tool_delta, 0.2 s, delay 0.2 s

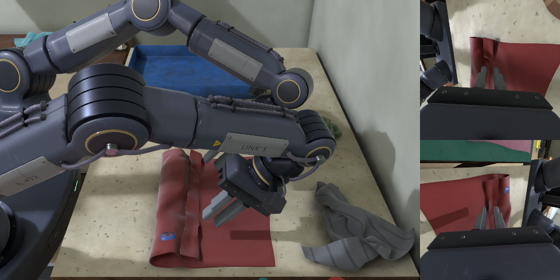R 8 562 542, -64 77 0, -77 -64 0, 16. L 9 562 703, -64 76 1, 76 64 0, 16. Base. Camera 611, 0 59 81, 100 0 0

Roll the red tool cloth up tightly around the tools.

R500502500502500500540 L500498501497500500540
